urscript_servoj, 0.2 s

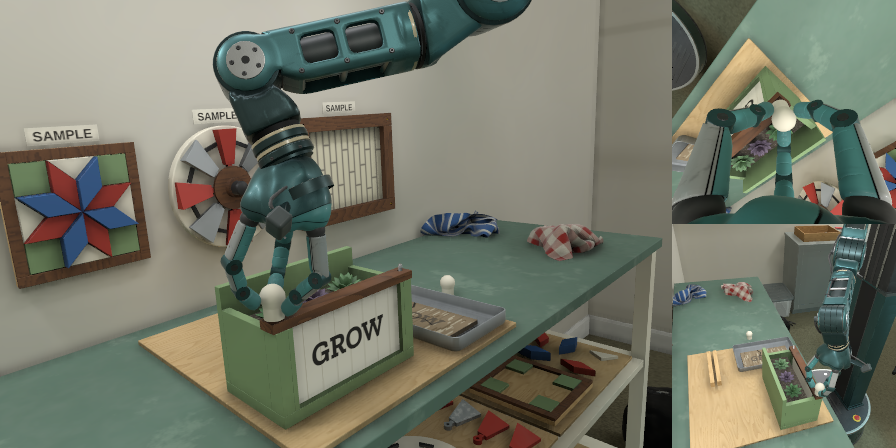R joints -51 51 30 15 -100 38, 414 425 173, 27 7 -96, 93 23 28, 28, tips 0 -23 152, 19 11 152, -19 11 152. Torso joints 840. Base. Camera -13 751 361, 68 -70 -21, -72 -69 -7
servoj([-0.8988, 0.8970, 0.5189, 0.2570, -1.7423, 0.6594])
rq_move(207)
set_thumb([0.000, -0.023, 0.152])
set_index([0.019, 0.011, 0.152])
set_middle([-0.019, 0.011, 0.152])
set_torso([0.840])
set_base([0.000, 0.000, 0.0000])

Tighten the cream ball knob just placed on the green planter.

servoj([-0.9014, 0.9189, 0.4711, 0.0770, -1.8015, 0.1813])
rq_move(208)
set_thumb([0.000, -0.022, 0.153])
set_middle([-0.019, 0.011, 0.151])
set_base([0.000, 0.000, -0.0004])
